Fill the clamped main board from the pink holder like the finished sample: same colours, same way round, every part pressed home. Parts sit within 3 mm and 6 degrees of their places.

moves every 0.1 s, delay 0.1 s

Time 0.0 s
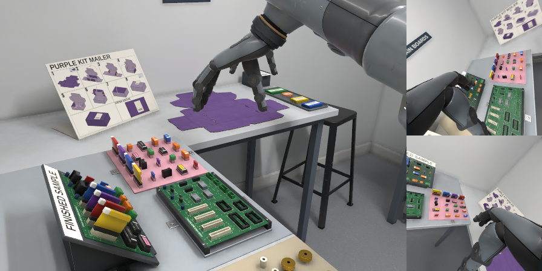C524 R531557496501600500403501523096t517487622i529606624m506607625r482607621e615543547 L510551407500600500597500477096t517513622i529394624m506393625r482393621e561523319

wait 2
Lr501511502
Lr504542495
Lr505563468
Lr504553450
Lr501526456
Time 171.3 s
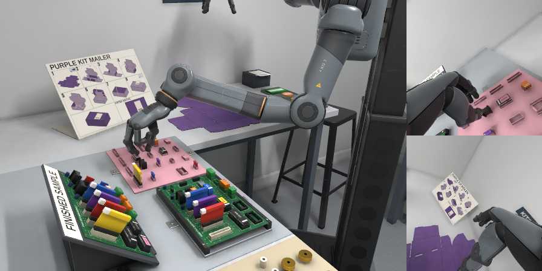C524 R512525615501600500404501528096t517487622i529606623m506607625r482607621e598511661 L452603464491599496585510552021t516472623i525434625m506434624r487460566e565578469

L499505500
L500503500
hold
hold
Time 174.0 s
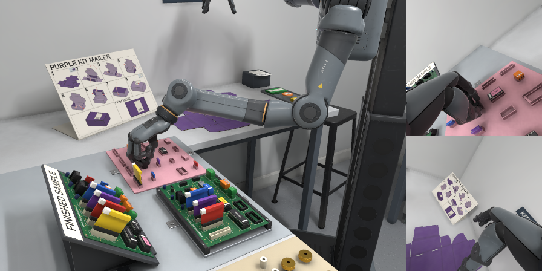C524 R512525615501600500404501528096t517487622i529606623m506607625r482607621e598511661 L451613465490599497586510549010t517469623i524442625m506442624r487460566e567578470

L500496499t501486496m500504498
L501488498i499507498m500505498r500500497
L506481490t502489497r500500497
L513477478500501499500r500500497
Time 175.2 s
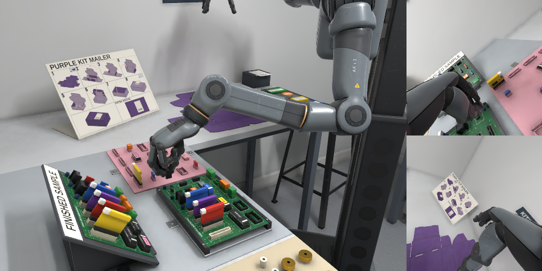C524 R512525615501600500404501528096t517487622i529606623m506607625r482607621e598511661 L473600430491600499590509543007t516466623i524443625m506442624r487459557e586576452

L505506492r500499499
L501505498
L500504500
L499502501
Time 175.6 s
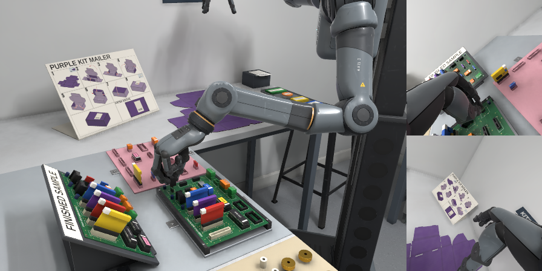C524 R512525615501600500404501528096t517487622i529606623m506607625r482607621e598511661 L475602426491600499590509542007t516466623i524442625m506442624r486458557e589575451

hold
L500500500
hold
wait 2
L501500500501495500500
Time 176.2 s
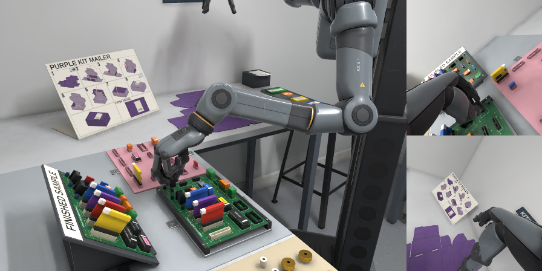C524 R512525615501600500404501528096t517487622i529606623m506607625r482607621e598511661 L475603427491600498590509542007t516466623i524442625m506442624r486457556e589575451

L502501500501491501500
L502502501501493501500
L501502501
L500502500
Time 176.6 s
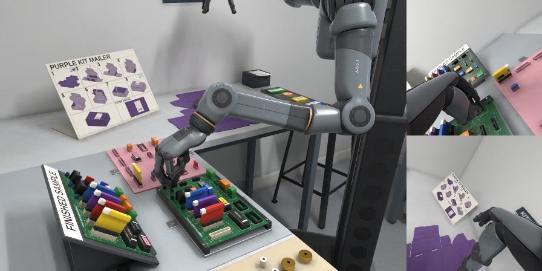C524 R512525615501600500404501528096t517487622i529606623m506607625r482607621e598511661 L476603427490599499586509550007t516466623i524442625m506442624r486457556e589577454

L500503500
L500503500
L500502500
L500502500
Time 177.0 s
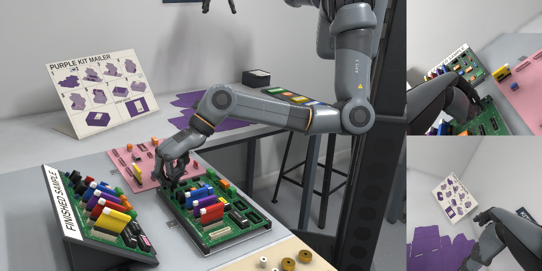C524 R512525615501600500404501528096t517487622i529606623m506607625r482607621e598511661 L475604427490599499586509550007t516466623i524442625m506442624r486457556e589577454

L501502500
L501502500
hold
hold
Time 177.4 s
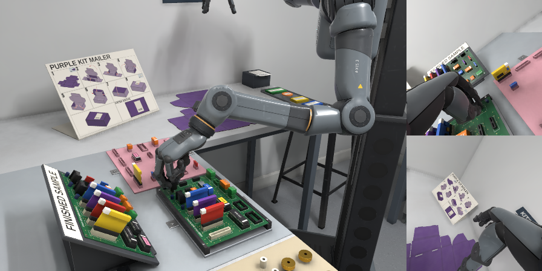C524 R512525615501600500404501528096t517487622i529606623m506607625r482607621e598511661 L475605427490599499586509550007t516466623i524442625m506442624r486457556e589577454

hold
L500502500
L500504500
L500504500
